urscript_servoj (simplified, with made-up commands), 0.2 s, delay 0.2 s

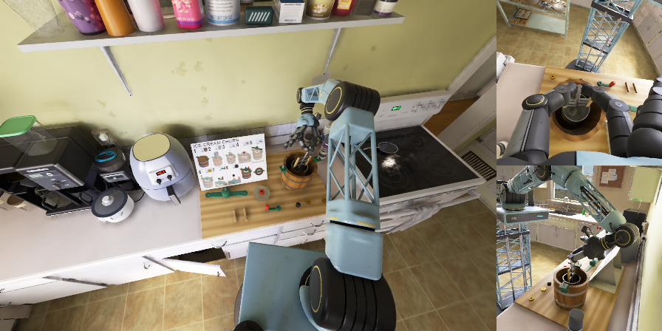R joints 5 66 14 60 -17 111 -103, 712 -19 306, -80 -16 -57, -31 94 16, 3, tips 0 -15 175, 30 126 156, 0 11 177, -30 123 158. Torso joints 744. Camera 14 213 1027, 60 8 -80, 13 -99 0
servoj([0.0825, 1.1521, 0.2367, 1.0393, -0.2935, 1.9355, -1.8047])
rq_move(250)
set_thumb([0.000, -0.015, 0.175])
set_index([0.030, 0.126, 0.156])
set_middle([0.000, 0.011, 0.177])
set_ring([-0.030, 0.123, 0.158])
set_torso([0.744])

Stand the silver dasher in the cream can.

servoj([0.0644, 1.1389, 0.2255, 1.0660, -0.3002, 1.9086, -1.7621])
rq_move(255)
set_thumb([0.000, 0.005, 0.166])
set_middle([0.000, -0.021, 0.159])
set_ring([-0.030, 0.122, 0.158])
